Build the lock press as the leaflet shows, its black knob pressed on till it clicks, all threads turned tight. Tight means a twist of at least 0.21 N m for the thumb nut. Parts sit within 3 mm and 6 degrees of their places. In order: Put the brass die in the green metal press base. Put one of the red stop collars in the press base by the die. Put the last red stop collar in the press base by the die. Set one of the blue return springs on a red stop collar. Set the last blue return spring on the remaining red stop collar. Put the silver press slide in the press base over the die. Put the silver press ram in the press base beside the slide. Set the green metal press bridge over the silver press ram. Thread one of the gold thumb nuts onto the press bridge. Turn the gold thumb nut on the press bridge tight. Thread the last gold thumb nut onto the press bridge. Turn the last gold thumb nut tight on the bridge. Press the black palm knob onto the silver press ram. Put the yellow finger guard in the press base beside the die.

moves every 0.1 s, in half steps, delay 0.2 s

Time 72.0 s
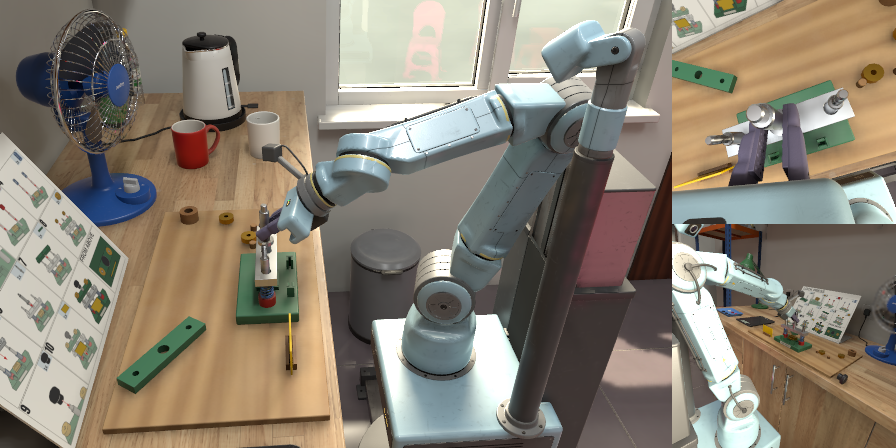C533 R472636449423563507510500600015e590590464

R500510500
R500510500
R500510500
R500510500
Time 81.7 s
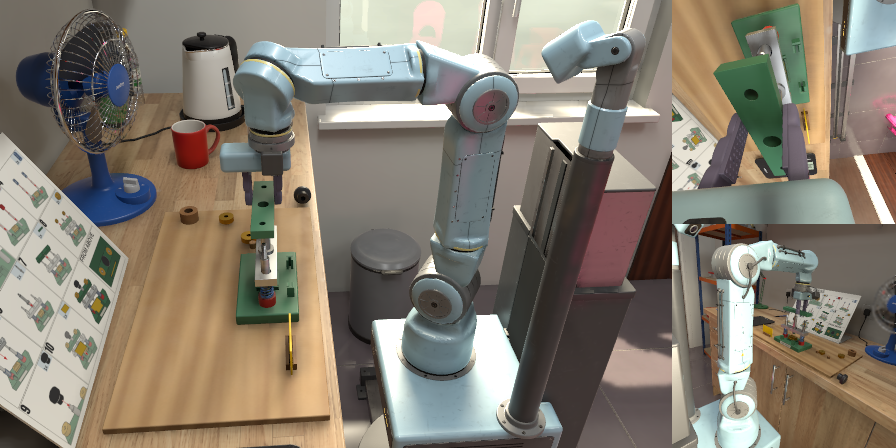C533 R477625453500600500600500509033e557584469

hold
R500502500
hold
hold
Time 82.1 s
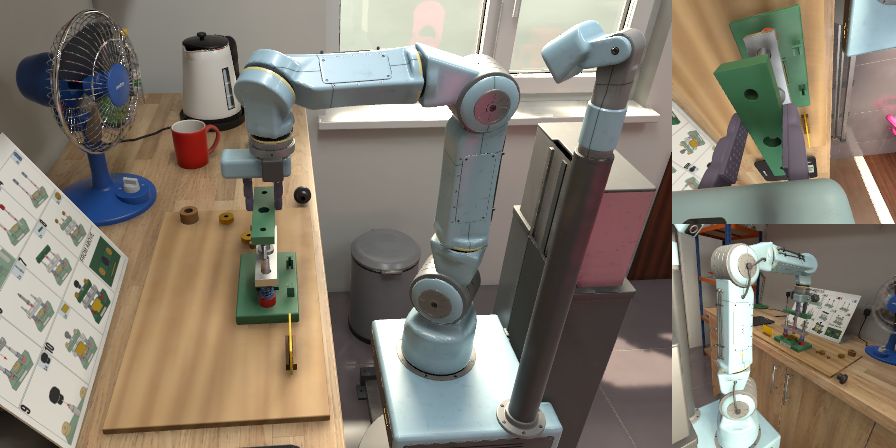C533 R477628454500600500600500509033e557584468

hold
R500502500
R499508498
R499510498
R498510501
R501510502
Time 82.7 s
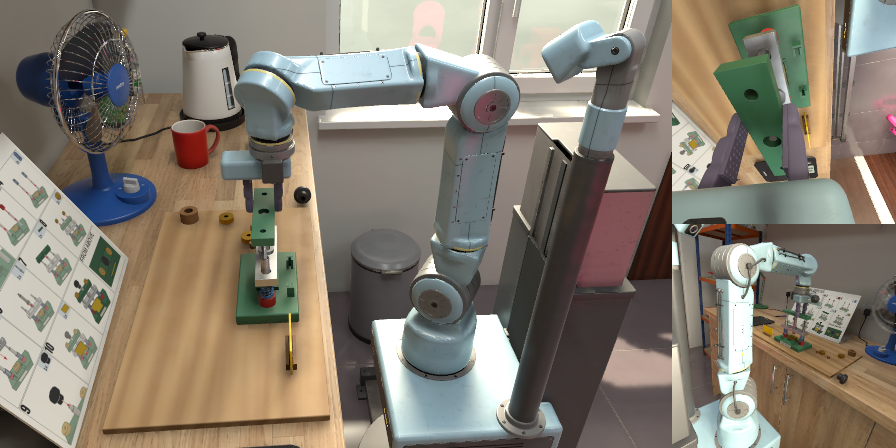C533 R477628454500600500600500508033e557584469

R500510500
R500510500
R500510500
R500510500
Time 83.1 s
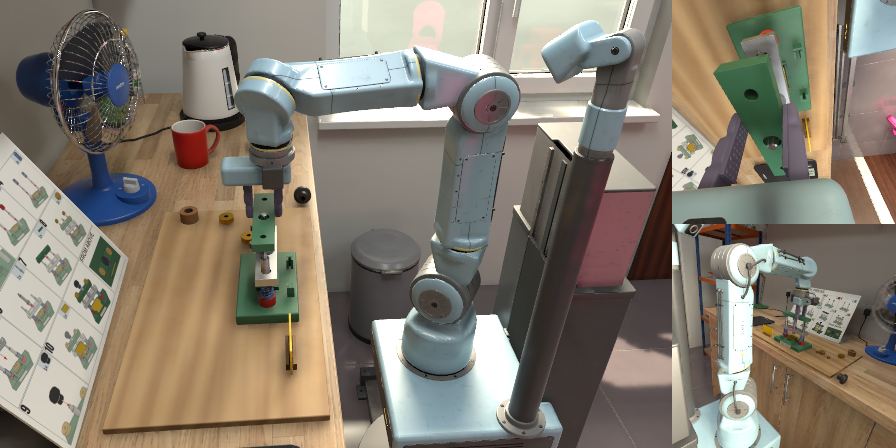C533 R477631454500600500600500509033e557584468

R500510500
R500510500
R500510500
R500510500
